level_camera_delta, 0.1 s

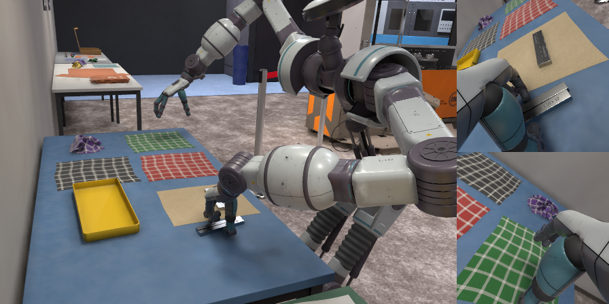R -243 444 1812, 0 100 0, -93 0 -37, 119, tips 21 -14 152, 30 130 154, 6 130 155. L -1 583 1002, 0 100 0, 54 0 -84, 28, tips 24 -25 133, 24 -92 135, 9 -54 93. Base. Camera 1433, 1 33 94, 100 -4 0

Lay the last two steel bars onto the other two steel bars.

R500500500t500500500i500500500 L500502500500500500501t500500500i500500500m500500500
